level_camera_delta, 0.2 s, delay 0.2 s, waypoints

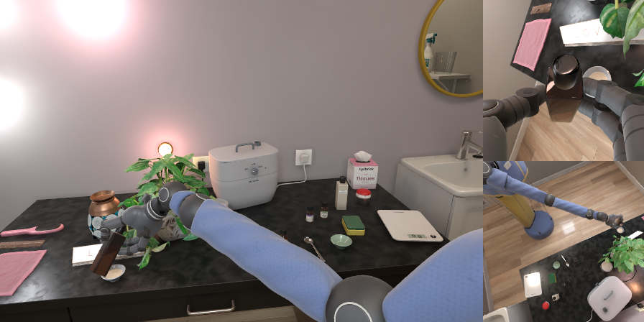R -388 516 783, -76 63 17, 65 68 35, 35, tips 0 -30 176, 15 28 178, -15 29 178. Camera 670, -1 33 94, 100 4 0

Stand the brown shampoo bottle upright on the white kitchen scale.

R595486532522480495486t500520494i500484495m500484495
